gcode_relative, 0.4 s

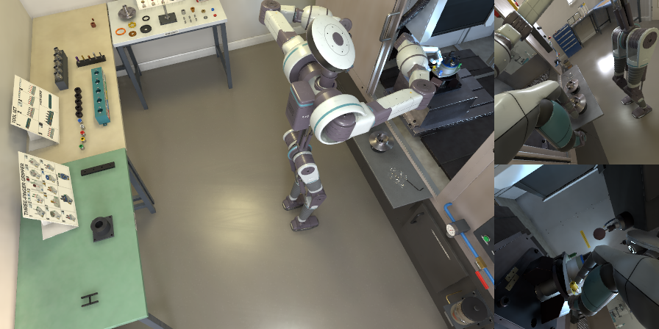R 809 187 286, 31 -53 -79, 92 -4 38, 15, tips 21 33 153, 23 83 155, 9 54 93. L 372 419 214, 5 1 -100, -6 100 1, 19, tips 22 -31 153, 23 -85 155, 9 -55 93. Base. Camera -615 -1071 1805, 11 52 -84, 96 -28 -5

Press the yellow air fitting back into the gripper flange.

T1 G91 G1 X-1.0 Y2.6 Z-0.5 A0.0 B0.0 C0.0 S15.4
T2 G91 G1 X0.0 Y0.0 Z0.0 A0.0 B0.0 C0.0 S19.0
